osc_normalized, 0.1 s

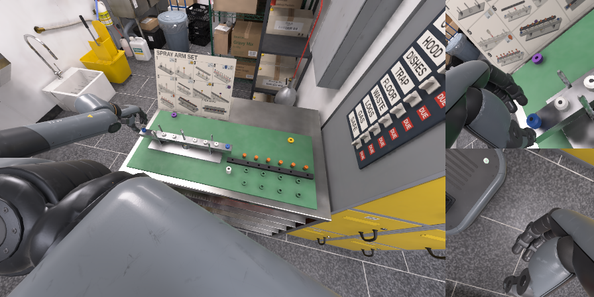R 13 -337 641, -78 0 -62, 62 1 -78, 32, tips 17 23 124, 26 71 125, 6 71 124, -15 71 121. L 335 598 1002, -1 0 -100, -96 -29 1, 32, tips 17 -23 124, 26 -71 125, 6 -71 125, -13 -41 66. Base. Head 31 57. Camera 110 35 1558, 46 27 -84, 51 -86 0

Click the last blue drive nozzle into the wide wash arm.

[0.000, 0.000, 0.000, 0.000, 0.000, 0.000, 0.35, 0.000, 0.000, 0.000, 0.000, 0.000, 0.000, 0.000, 0.000, 0.000, 0.000, 0.000, 0.000, 0.001, -0.003, -0.025, 0.000, 0.000, 0.000, 0.38, 0.000, -0.020, 0.000, -0.004, 0.022, 0.000, 0.000, 0.019, 0.002, 0.000, 0.000, 0.000, 0.000, 0.000, 0.000, 0.000, 0.000]
